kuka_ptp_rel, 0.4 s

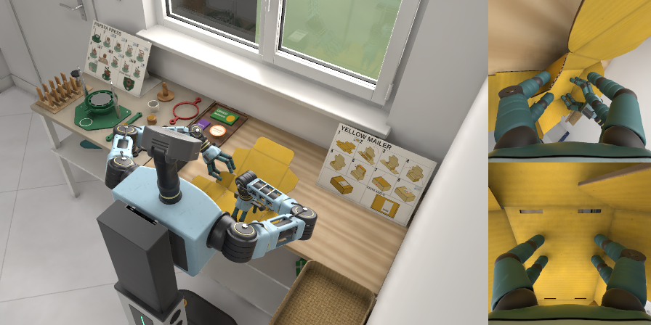R joints 67 25 -94 98 -113 79 76, 411 -46 17, 0 0 -100, -100 2 0, 70, tips 19 -44 130, 19 43 131, -19 43 131, -19 -44 131. L joints 65 48 -86 77 -48 55 -62, 516 122 86, -1 -78 -62, 39 -57 72, 52, tips 18 33 131, 19 -36 131, -19 -33 131, -19 33 131. Torso joints 680. Base. Camera -531 -607 1492, 59 36 -72, 55 -84 3

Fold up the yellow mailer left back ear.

R: GRIP(67.7)
R: SET_thumb({thumb_x 0.0, thumb_y 0.1, thumb_z 1.1})
L: PTP_REL {A1 1.81, A2 -1.05, A3 -1.61, A4 3.67, A5 -1.46, A6 -3.20, A7 4.45}
L: GRIP(37.3)
L: SET_index({index_x 0.0, index_y 2.5, index_z -0.8})
